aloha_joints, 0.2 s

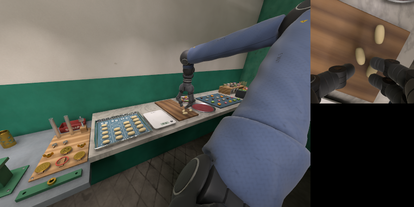R joints 26 135 -40 107 -71 36 -82, 330 -833 82, 1 1 -100, -98 18 -1, 23, tips 0 -24 177, 15 22 178, -15 22 178. Torso joints 373. Base. Head -56 22. Camera 103 -84 406, 52 -77 -38, -83 -56 0
[0.446, 2.360, -0.695, 1.869, -1.233, 0.635, -1.426, 0.15, 0.000, -0.024, 0.177, 0.015, 0.022, 0.178, -0.015, 0.022, 0.178, 0.373, 0.000, 0.000, 0.000, -0.980, 0.388]

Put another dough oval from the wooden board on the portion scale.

[0.452, 2.369, -0.776, 1.817, -1.218, 0.632, -1.540, 0.15, 0.000, -0.024, 0.177, 0.015, 0.021, 0.178, -0.015, 0.022, 0.178, 0.373, 0.000, 0.000, 0.000, -0.979, 0.388]
